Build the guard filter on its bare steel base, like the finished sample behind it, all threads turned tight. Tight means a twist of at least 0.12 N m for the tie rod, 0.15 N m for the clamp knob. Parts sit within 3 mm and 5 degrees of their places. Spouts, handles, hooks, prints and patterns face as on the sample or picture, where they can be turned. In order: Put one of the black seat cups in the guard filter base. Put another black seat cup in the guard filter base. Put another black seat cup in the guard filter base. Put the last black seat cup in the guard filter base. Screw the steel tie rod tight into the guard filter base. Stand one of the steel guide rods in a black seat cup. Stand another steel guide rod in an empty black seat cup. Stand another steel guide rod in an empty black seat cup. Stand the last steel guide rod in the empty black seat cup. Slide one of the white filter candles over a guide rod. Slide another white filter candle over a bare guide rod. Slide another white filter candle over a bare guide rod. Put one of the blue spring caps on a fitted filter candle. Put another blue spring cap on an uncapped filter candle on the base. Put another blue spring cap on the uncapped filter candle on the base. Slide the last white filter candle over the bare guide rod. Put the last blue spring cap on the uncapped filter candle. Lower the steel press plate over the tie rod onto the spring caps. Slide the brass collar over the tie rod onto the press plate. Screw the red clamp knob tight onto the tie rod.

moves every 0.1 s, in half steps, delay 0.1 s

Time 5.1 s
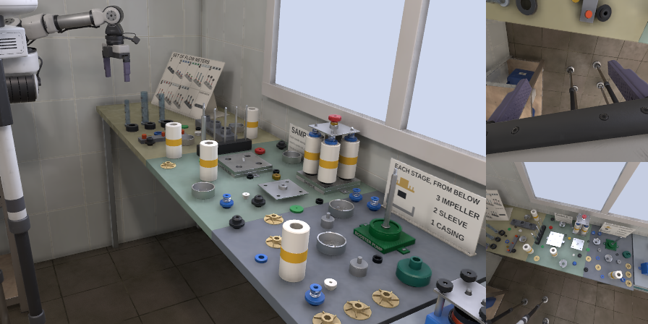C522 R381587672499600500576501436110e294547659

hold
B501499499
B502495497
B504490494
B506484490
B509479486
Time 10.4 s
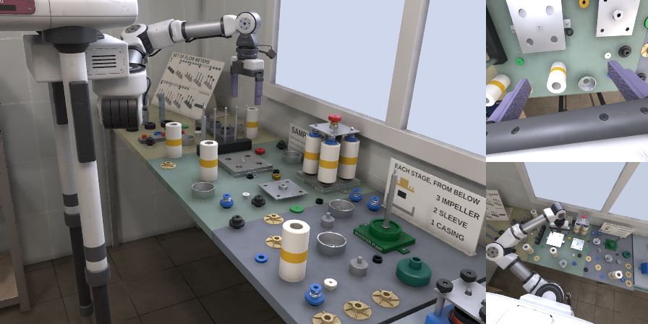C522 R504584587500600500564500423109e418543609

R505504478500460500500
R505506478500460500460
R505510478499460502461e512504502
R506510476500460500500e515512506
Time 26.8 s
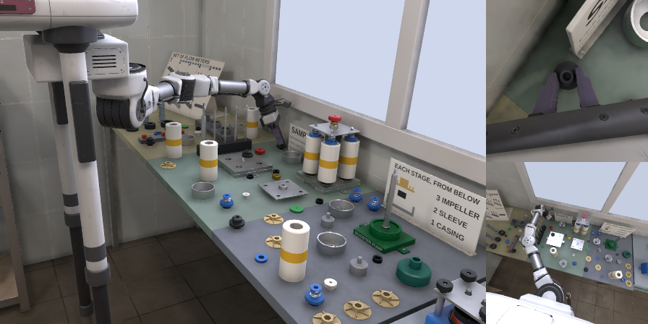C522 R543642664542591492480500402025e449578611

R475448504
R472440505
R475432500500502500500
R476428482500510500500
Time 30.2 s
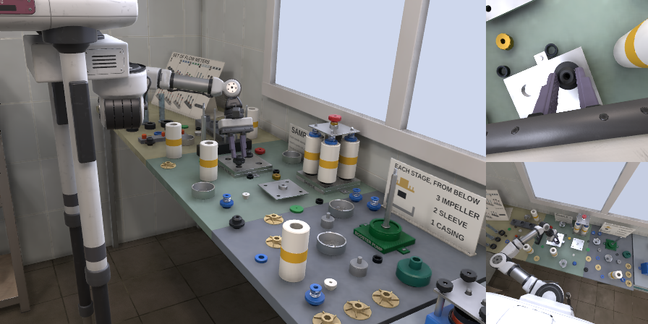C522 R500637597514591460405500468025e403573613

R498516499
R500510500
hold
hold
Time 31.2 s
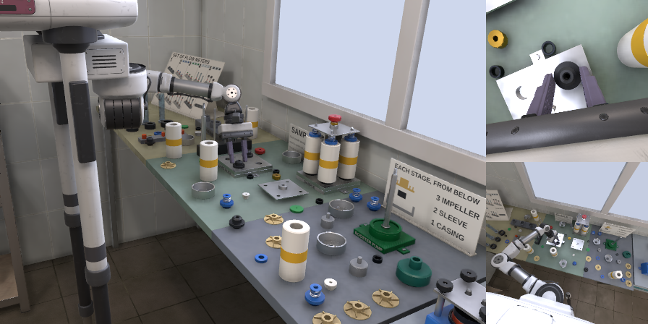C522 R500640597514591460405500468036e403574613

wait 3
R500490500
R500478500
R500464500
R500458496500502500505
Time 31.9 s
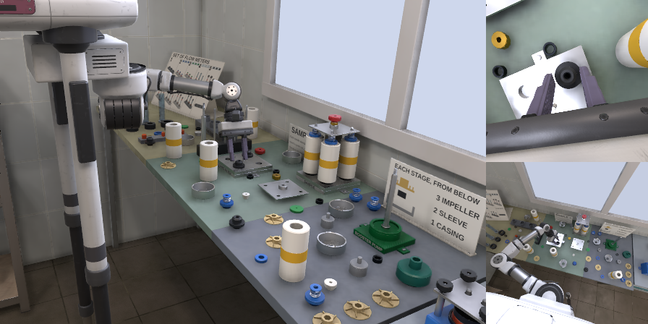C522 R500636597514591460405500468036e403572613

R499452477503508502500e503476499
R499452452506516501500
R501460425510526503500
R500470409512532502500
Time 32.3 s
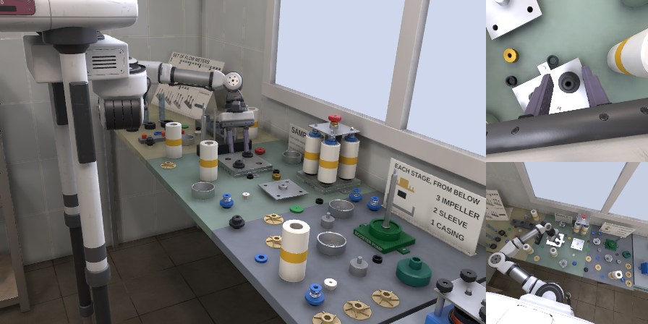C522 R500627589509592463403500478041e405567613

R499480399512536502500
R500486397512536502500
R500490397513536501500
R500494397512536500500e563480503
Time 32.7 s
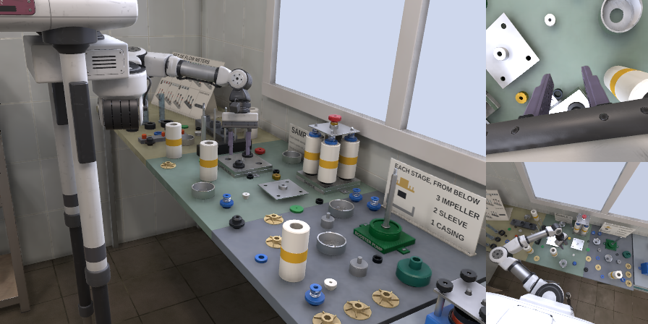C522 R500624569499596471400500502041e415559613

R497498398513536498500e568486501
R497502398513536498500
R500504397513534498500
R500504397511534497500
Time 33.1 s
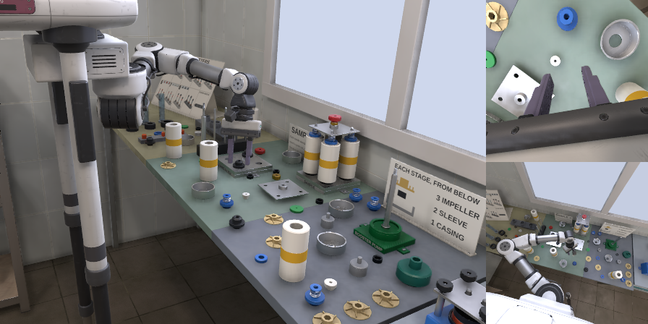C522 R499624548494598481404500527041e430555612

R500508397512536495500
R497510398513536493500
R497514398513536493500
R497516398511536492500
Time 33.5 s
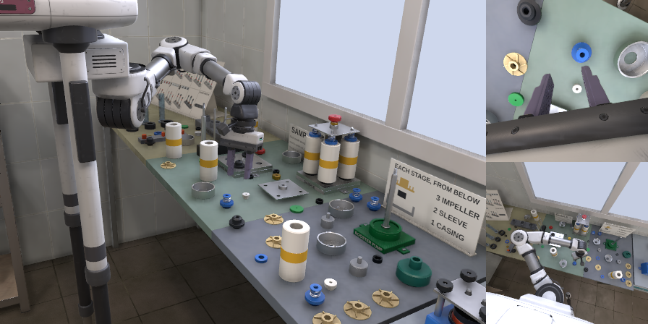C522 R499626528495599491413500550041e452550606

R500520397508536493500e620494441
R498524401508534493500e617500432
R498532417508528493500e602506435
R498538437506522494500
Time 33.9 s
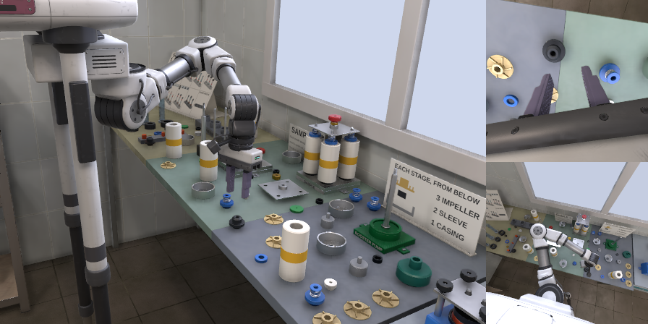C522 R499631509498600499427500569041e475550594

R501538466502512497500
R501532487
R500520500
hold
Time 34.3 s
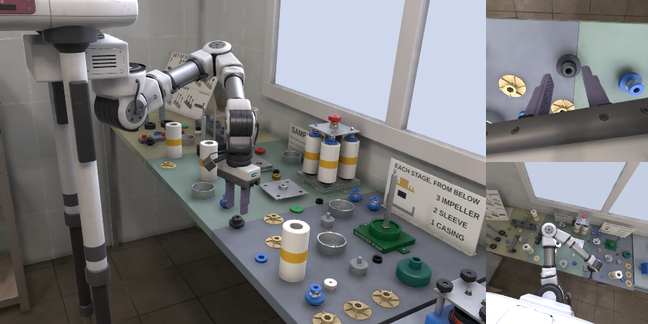C522 R499637504500600500431500572041e482552589

hold
hold
R503514504
R503530506
R502536505
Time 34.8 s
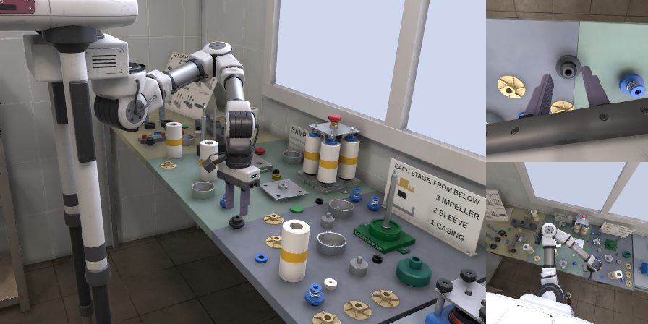C522 R499639505500600500431500572041e482554590

R501532503
R500520500
hold
hold
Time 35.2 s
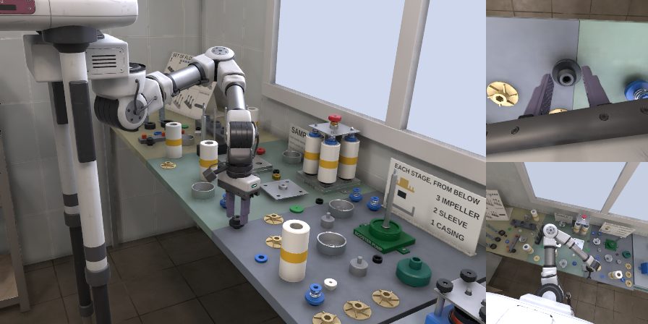C522 R499645505500600500431500572041e483556589

R500500500500500500481
hold
hold
hold
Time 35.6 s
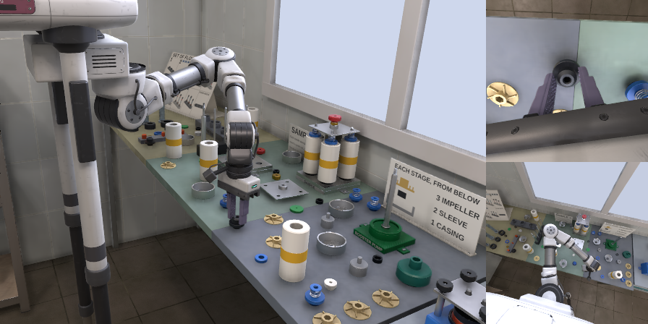C522 R499645505500600500431500572026e483556589

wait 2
R500486500500500500496
R500472500
R500456500
R498448499
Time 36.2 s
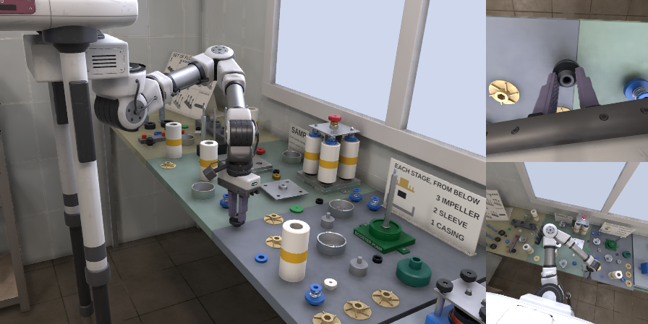C522 R499641505500600500431500572025e482554590

R500438500
R502434505
R507434533500496500500
R512442569500490500500
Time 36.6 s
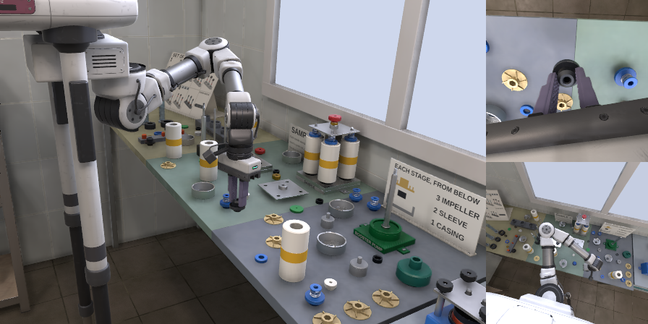C522 R499629506500600500431500572025e476547592

R515456597500486500500
R513470612500484500500
R510482618500484500500e390510554
R509488619502484501500e394514547
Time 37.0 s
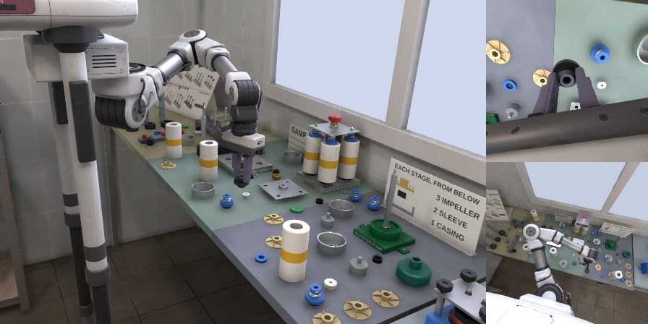C522 R502620525500600499424501565025e454546604

R507492620503484499500
R502496620503484499500
R498498620500484500500
R495500621500484500500
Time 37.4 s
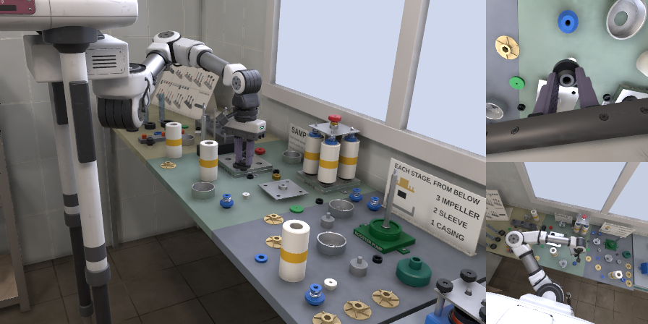C522 R503619549500600500418500557025e434549610

R490504620502484501500
R486506620502484501500
R484506619500484500500
R482508620501484498500e431520501
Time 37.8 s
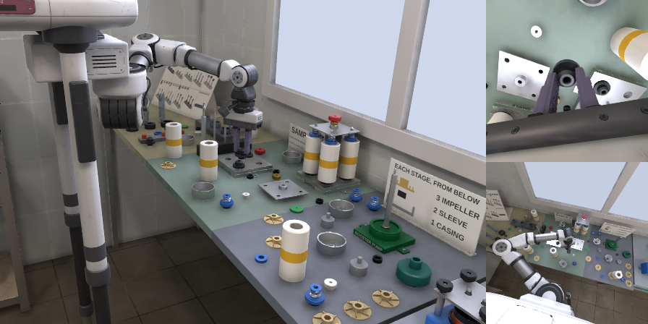C522 R501620573500600499412500547025e418551612

R476512617503484499500e436520499
R473514615502484501500e445518497
R471518614502484501500e452518496
R468522611500484500500
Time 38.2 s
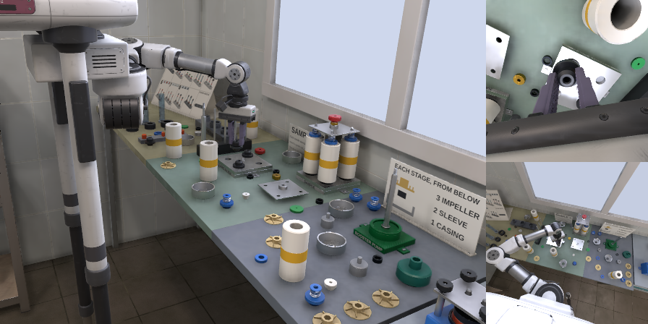C522 R496622597500600499407500537025e406556611

R471530594500486500500
R476534572502490501500
R487536541503494499500
R496532516
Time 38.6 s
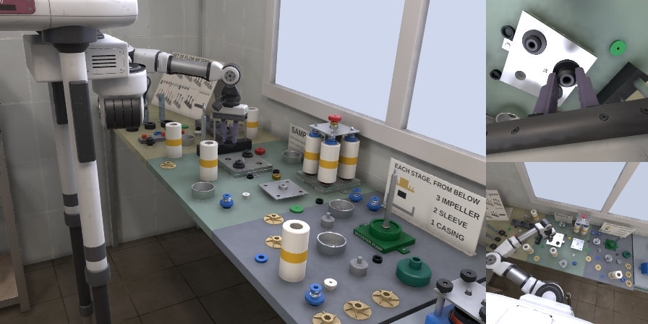C522 R491628614500600500404500529025e401560611

R499520502
R501508498
hold
hold
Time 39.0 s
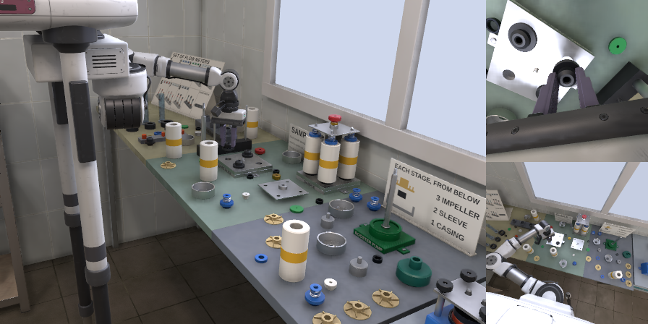C522 R490632615500600500404500528025e401561611

R501522498
R501540498
R501544498
R502530501
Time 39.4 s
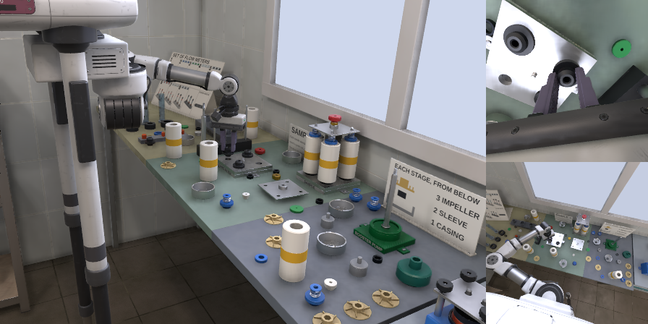C522 R491638615500600500404500528025e401564612

R500520500
R500516500
R500510500
hold
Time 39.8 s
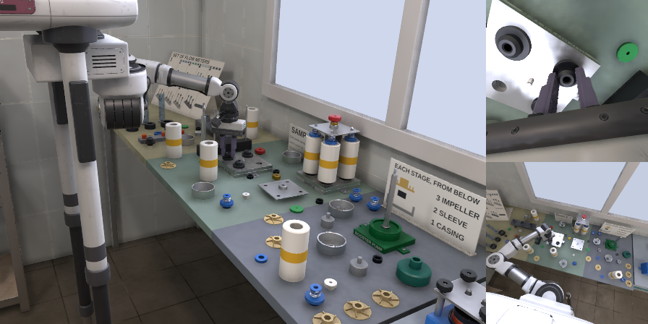C522 R491641615500600500404500528025e402566612

hold
R500500500500500500512
hold
hold
hold
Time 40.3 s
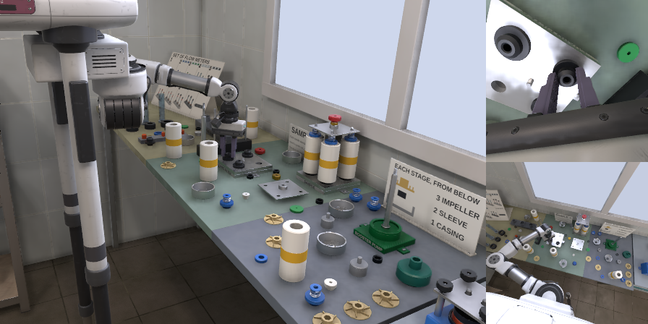C522 R491641615500600500404500528037e402566612

hold
hold
R500490500
R500478500
R500464500
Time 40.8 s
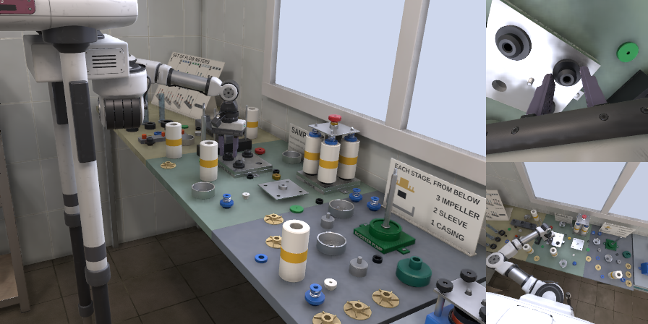C522 R491639615500600500404500528037e402565612

R497454501499500502504
R486440504499498502500
R471428507500494500500
R444426515500486500500
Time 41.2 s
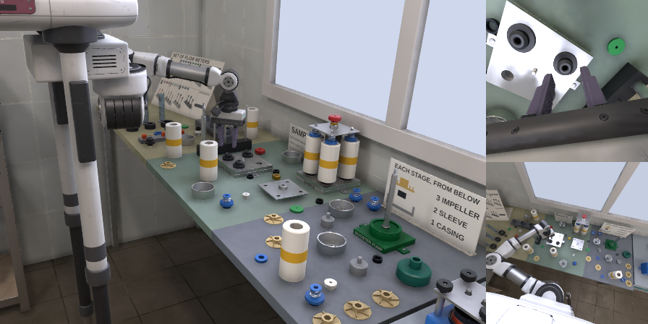C522 R488628615500600500404500526041e399558610

R419432522500480500500
R403442531500476500500e411478458
R396452534500474500500
R395464540499472502500
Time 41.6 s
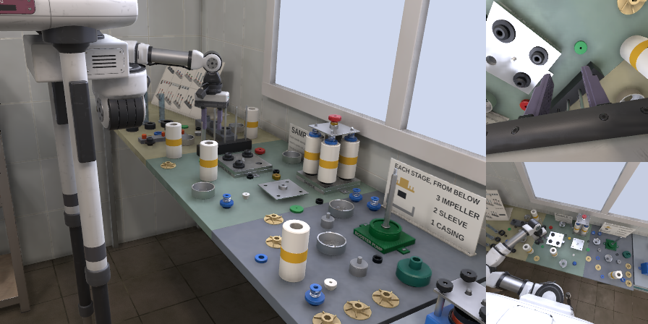C522 R470616621500600500401500511041e382553602

R394470547499472502500
R394478551500472500500
R394484555500470500500
R398494560500470500500
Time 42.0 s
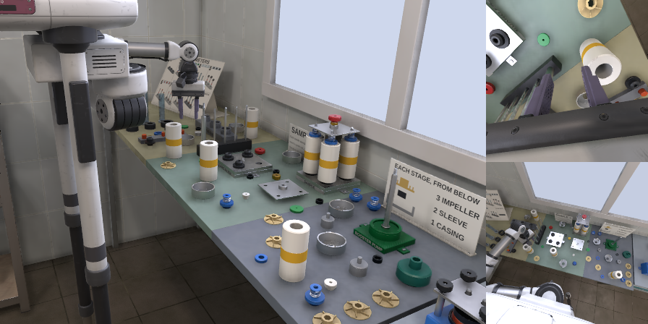C522 R449611631500600500400500491041e367551592

R400500566499470502500
R402512569499472502500
R406520571500472500500
R413534571502474501500
